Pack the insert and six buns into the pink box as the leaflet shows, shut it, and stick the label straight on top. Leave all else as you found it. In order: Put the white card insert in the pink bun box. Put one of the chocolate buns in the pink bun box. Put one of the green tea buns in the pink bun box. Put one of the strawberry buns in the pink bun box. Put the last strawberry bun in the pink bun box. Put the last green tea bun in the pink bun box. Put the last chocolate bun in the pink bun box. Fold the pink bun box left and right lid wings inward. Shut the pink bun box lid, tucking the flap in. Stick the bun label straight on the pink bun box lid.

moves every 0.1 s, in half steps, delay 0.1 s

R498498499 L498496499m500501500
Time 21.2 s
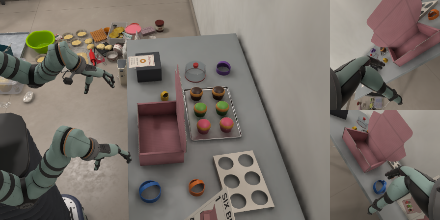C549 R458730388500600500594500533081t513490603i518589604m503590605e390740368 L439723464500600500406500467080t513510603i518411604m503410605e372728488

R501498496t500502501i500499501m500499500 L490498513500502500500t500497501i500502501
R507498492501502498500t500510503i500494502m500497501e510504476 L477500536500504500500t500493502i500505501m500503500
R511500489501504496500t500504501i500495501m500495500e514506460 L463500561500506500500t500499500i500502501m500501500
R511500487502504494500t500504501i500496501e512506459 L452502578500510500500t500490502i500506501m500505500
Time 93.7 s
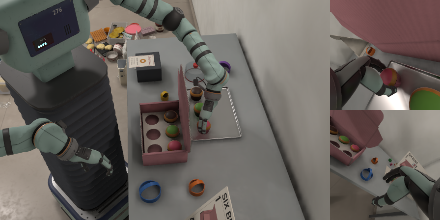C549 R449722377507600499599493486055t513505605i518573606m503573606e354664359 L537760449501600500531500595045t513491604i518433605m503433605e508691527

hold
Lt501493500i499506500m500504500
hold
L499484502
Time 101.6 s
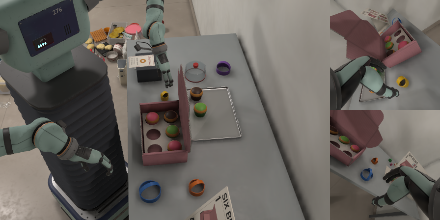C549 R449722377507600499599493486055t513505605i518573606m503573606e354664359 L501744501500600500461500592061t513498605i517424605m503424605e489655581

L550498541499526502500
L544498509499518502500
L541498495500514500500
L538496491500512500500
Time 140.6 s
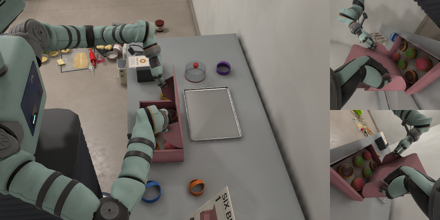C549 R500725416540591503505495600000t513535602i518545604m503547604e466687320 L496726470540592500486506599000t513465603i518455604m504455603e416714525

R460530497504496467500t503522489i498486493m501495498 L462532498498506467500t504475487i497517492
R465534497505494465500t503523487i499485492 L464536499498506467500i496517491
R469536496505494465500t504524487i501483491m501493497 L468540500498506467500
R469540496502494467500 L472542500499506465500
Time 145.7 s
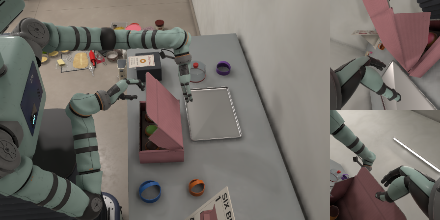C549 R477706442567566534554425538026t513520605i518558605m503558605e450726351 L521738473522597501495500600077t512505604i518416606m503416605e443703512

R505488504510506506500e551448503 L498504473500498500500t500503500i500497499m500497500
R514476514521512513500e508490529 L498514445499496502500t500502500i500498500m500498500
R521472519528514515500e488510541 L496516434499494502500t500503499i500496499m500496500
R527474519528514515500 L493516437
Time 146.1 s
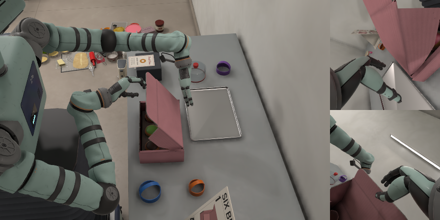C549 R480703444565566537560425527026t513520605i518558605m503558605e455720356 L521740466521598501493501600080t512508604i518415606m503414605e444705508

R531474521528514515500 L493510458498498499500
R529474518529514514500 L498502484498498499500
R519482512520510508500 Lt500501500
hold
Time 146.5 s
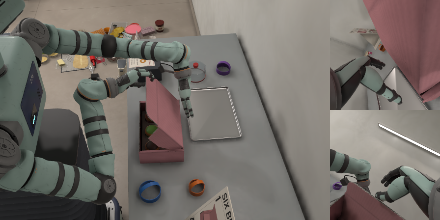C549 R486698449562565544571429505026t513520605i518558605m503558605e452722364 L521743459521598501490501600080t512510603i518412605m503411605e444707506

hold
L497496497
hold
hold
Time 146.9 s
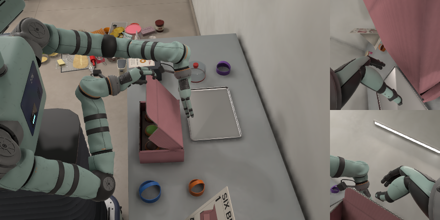C549 R486698449562564545571430503026t513520605i518558605m503558605e452722364 L521743459521598501490501600080t512511603i518412605m503411605e444707506

R487514499500500494500 L492514499502500501500
R479530498501500487500t500501500i500499500m500499500e497506480 L486532499
R486534497501500487500e501504477 L484536496
R497532497501500492500t500503500i500497500m500497500e501502481 L486532497
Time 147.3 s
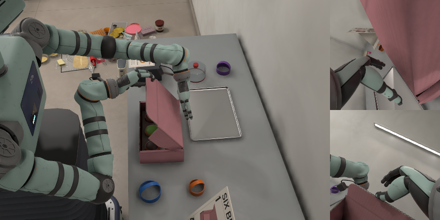C549 R484702450566560545567425503025t513520605i518558605m503558605e451724361 L519747459521598501490501600080t512511603i518412605m503411605e442710506

R505530498t500505499m500499499e501500486 L486522497
R512524498t500502500m500499500 L486510499
R507512498 L490500498
R501502498 L494498498
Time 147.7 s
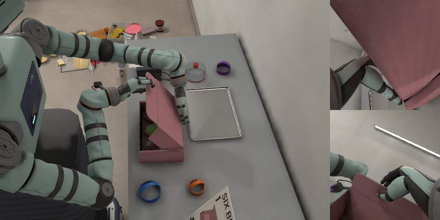C549 R486708449567559545565424502020t513524604i518556605m503556605e451724358 L517752459521598501490501600080t512511603i518412605m503411605e440712506

Rm500499500
Rt500503500i500497500m500497500
Rt500505500i500495500m500495500 Lt501500500
Rt500505500i500495500m500495500
Rt500505500i500495500m500495500
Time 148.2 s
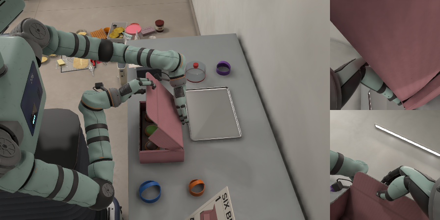C549 R486709449567559545565424503014t513526605i518552605m503553605e451724358 L517752459521598501490501600080t512511603i518412605m503411605e440712507

Rt500505500i500495500m500495500
Rt500505500i500495500m500495500
Rt500505500i500494500m500495500 Lt501500500
Rt500506500i500494500m500495500
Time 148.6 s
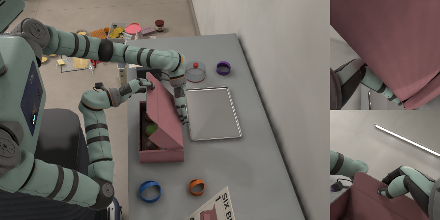C549 R486709450567559545565424503003t513531605i518547606m503547605e451724358 L517752459521598501491501600080t512511603i518412605m503411605e440712507

Rt500502499i500497499m500500499
Rt501510496i499493497m500498499 Lt502500500
Rt502519491i499488494m500496497
Rt503524488i498484492m501493496
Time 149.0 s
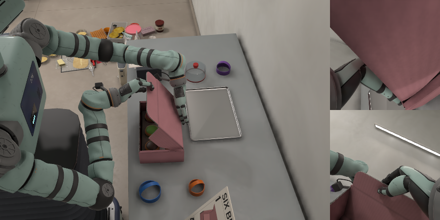C549 R486709450567559545565424503000t513533605i518545606m503545605e451724358 L517752459521598501491501600080t513511603i518412605m503411605e440712507

Lt501499500
Ri497483492m501493497
Lt499499501
Lt499500501
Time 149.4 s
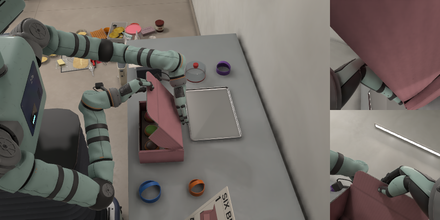C549 R486709449567559545565424503000t514534604i521545606m504544604e451724358 L517752459521598501491501600080t514511603i518412605m503411605e440712507

hold
Lt499501500
hold
R497496497
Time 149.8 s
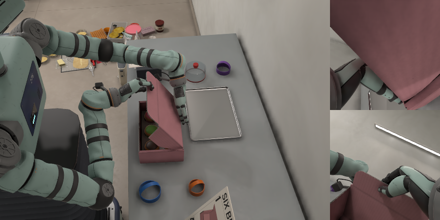C549 R486709450567559545565424503000t514535604i519545606m504544605e451724358 L517752459521598501490501600080t513510603i518412605m503411605e440712507

L497496497
hold
hold
R489504496500500485500 L499496497
R478512496501500470500
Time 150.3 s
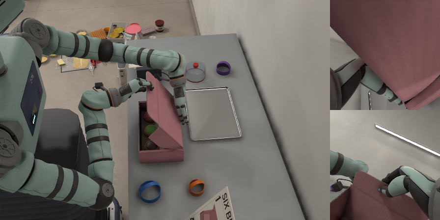C549 R486709450567559545565424503000t514535604i519545606m504544605e451724358 L516752459521598501490501600080t513511603i518412605m503411605e440712507

R478516496501500464500
R482516497501500464500e506496490
R486518497501500464500t501521490m499493496e507492494
R494520498501500464500e506494496
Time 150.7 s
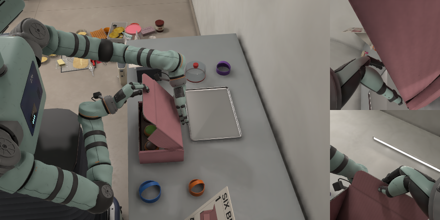C549 R482712449579540546545411502000t514535604i519545606m504544605e451724356 L516752459521598501490501600080t513511603i518412605m503411605e440712507

R499524497501500466500e504496500
R501526498501500466500
R504534500501500464500 Lt501500500
R509542499501500466500t501519491i497481490 Lt502500500
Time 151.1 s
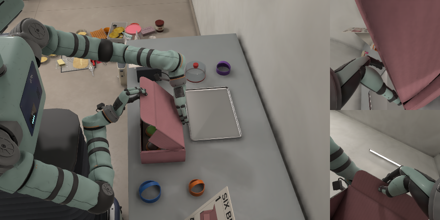C549 R481716449588514546516401500000t514536603i519547606m502544605e451724356 L517752459521598501490501600080t511510603i516412605m503411605e440712506

R511548500499500474500t501520490i497482491 L498498499499502502500i502498499
R511550500498502484500t501514494i498486494m501493497 Lt504501500
R511542500t500505498i499495499m501497499 Lt505501500
R509530499499500504500t501501500i500502501m500499500 Lt505500500i504497499
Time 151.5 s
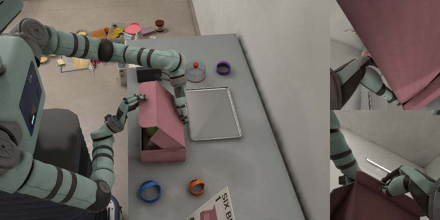C549 R481724449589498546498400500000t514536603i520546606m502548606e449726358 L517752458520598501491501600080t510510603i515412605m503411605e441712506

R509526499499500508500t501501499i500503501m500498499 Lt505500500
R509522499500500511500t501502499i499501500m500495498 Lt505500500i504496499
R509520499499500514500t502502499i499500500m500493498e499500502 Lt505500500i504496499
R507518498500500517500t502501499i499501499m500492497 Li505496499
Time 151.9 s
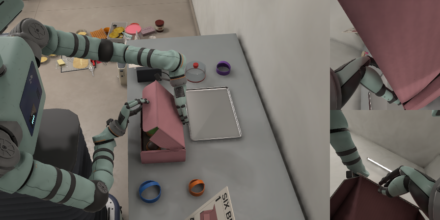C549 R482729449589501546501400500009t513532604i520550607m501558608e447727359 L517752459520598501491501600080t512510603i517412604m503411605e441712506

R507516498500500517500t502494499i500508499m501495497 Lt505501500
R506514500500500517500t501498499i499504498m502487495
R504514500499500519500t501493499i499507499m502489495 Lt505501499
R501510498500500517500t500494499i499502499m502488494
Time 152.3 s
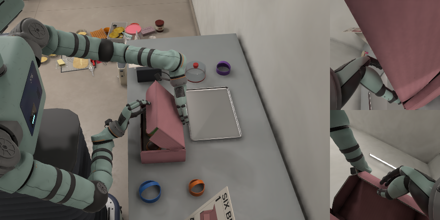C549 R482733449588510546511401500017t514527604i519554605m502560607e446728358 L517752459520598501491501600080t513510603i518411604m503411605e441712506

R501508498500500517500t499490500i499507500m502498496 L494498498t506500499
R499506497500500517500t499495501i500502500m501500498 Lt503500499
R493496497499502523500t499492501i500507500m501508500 Lt501499500
R484484498500502532500t499497501i500503500m501506501 Lt503499500i502498499
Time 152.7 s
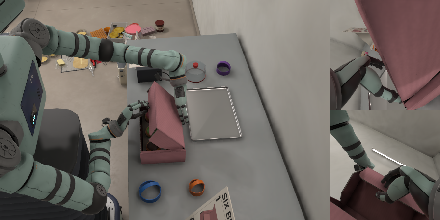C549 R482735449586521546523403501026t513519604i518559605m504555602e445729356 L517752459520598501491501600080t516510602i519410604m503411605e440712506

R477478498501500537500t500493500i500507500m501511502e496504488 Lt500498501i501499500
R477478498499500536500t500498500i500502500m500507502e497502490 Lt504497501
R480474496499500536500t500495500i500505500m500511502 Lt501498500i500499500
R479466498499500536500m499509502 Lt501498500
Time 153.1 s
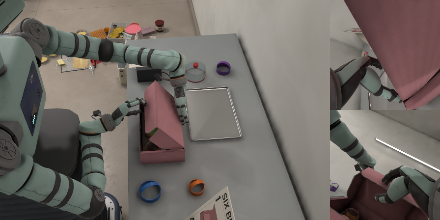C549 R477732449577544545549413502038t513514604i518565605m505565603e443731354 L517752459520598501491501600080t516508603i519410604m503411605e440712506

R481454499499500536500 Lt497498500
R486444497499500534500m499504501e490506520 Lt501499500
R496434499498504527500m499499500e494502532 Li499500500
R507430498495506519500m499496500e495498545 Lt498503501
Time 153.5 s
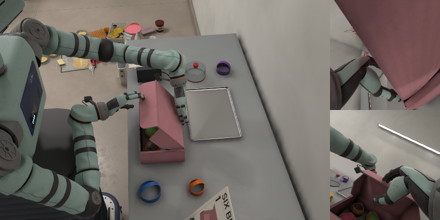C549 R474722449563564544570429503047t513511605i518568605m504573605e440732359 L517752459520598501491501600080t515507603i519410604m503411605e440712506

R522434500492508514500e503490546 Lt497504501
R532442500493508508500m500497500 Lt497504500i500501500
R543460500495504502500 Lt499502500
R548478499
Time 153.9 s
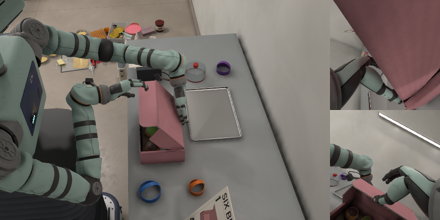C549 R479710449558572537577436503045t513511605i518568605m503569605e442729367 L516752459520598501491501600080t513510603i518411604m503411605e440712506

R531490497
hold
hold
R496496499
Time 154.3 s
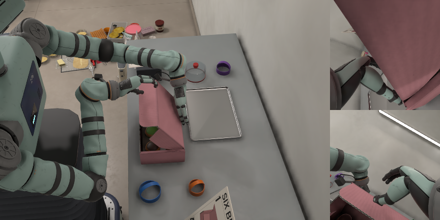C549 R485708449559572537577436503045t513511605i518568605m503569605e444728367 L517752459520598501491501600080t513511603i518411604m503411605e440712506

hold
hold
hold
hold
hold
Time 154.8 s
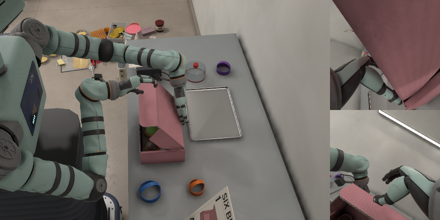C549 R485708449559572537577436503045t513511605i518568605m503569605e444728367 L517752459520598501491501600080t513511603i518411604m503411605e440712506

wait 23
Li500501500
hold
Li500502500
Li500500501
R501506498 Li500499500
R507524498
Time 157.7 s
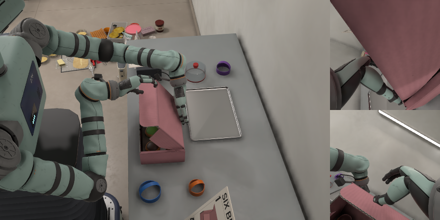C549 R485708449559572537577436503045t513511605i518568605m503569605e444728367 L517752459520598501491501600080t513511603i518411604m503411605e440712506

R509536499e507500483
R503540499e502502484
R497542497e496506483
R494544498e495506485
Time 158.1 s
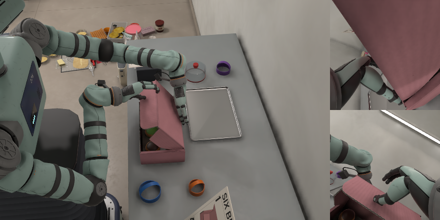C549 R486718449559572537576436503044t513511605i518568605m503569605e444729363 L517752459520598501491501600080t513511603i518411604m503411605e440712506

R498544499e494506487
R503544499e496504488
R501544498t500499500e496504488
R494548498e494506489
